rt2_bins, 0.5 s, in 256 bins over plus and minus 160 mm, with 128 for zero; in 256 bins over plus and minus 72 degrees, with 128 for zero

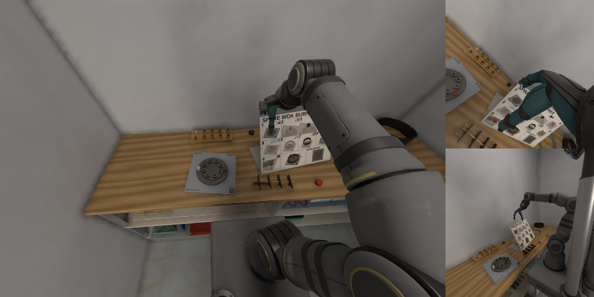R 396 -23 376, 0 0 -100, 100 -1 0, 81, tips 13 -9 104, 20 86 105, 6 88 105. Base. Camera 16 154 693, 65 -5 -76, -7 -100 0

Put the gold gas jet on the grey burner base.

0 114 29 128 128 130 112 125 128 143 129 128 115 128 128 112 128 128 128 128
